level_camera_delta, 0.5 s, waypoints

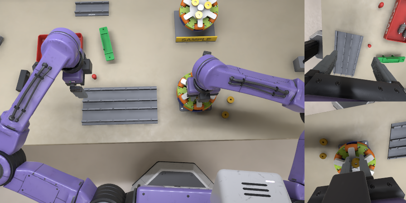R 155 867 277, 0 100 0, -100 0 -6, 24. L -216 786 305, 0 100 0, -3 0 100, 94. Base. Camera 963, 0 96 29, 100 0 0

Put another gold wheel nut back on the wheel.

R501500500500495500494 L501500500 B500500500
